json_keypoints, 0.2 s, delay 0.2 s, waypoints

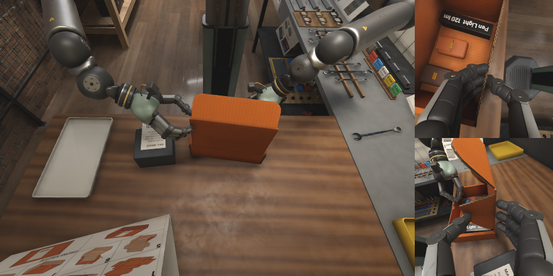R 587 -154 176, 12 88 -47, 98 -17 -7, 43, tips 0 -31 145, 23 30 147, 0 29 147, -23 30 147. L 481 41 66, 2 -52 -85, -100 -3 -1, 0, tips 0 10 144, 23 -1 144, 0 -4 145, -23 -7 146. Base. Camera 904 -104 612, -52 2 -86, 0 100 2
{"right": {"points": [573.5, -258.9, 232.6, 556.3, -148.6, 178.5, 618.4, -159.2, 173.9], "thumb": [0.0, -31.5, 144.8], "index": [23.0, 29.9, 146.6], "middle": [0.0, 29.4, 146.8], "ring": [-23.0, 29.7, 146.6]}, "left": {"points": [477.9, 103.7, 167.9, 470.8, 40.6, 65.6, 490.8, 41.2, 65.8], "thumb": [0.0, 10.4, 143.8], "index": [23.0, -1.5, 144.3], "middle": [0.0, -4.2, 145.4], "ring": [-23.0, -7.1, 146.0]}, "base": [0.0, 0.0, 0.000]}

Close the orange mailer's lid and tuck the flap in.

{"right": {"points": [578.8, -235.7, 231.8, 560.9, -125.4, 177.8, 623.5, -135.9, 173.1], "thumb": [0.0, -30.8, 144.9], "index": [23.0, 29.8, 147.1], "middle": [0.0, 29.7, 146.9], "ring": [-23.0, 28.6, 146.6]}, "left": {"points": [478.8, 104.3, 168.1, 471.1, 41.2, 65.8, 491.1, 41.7, 65.9], "thumb": [0.0, -15.4, 127.8], "index": [23.0, 10.2, 137.5], "middle": [0.0, 11.4, 137.7], "ring": [-23.0, 10.6, 137.4]}, "base": [-0.3, 0.0, 0.000]}
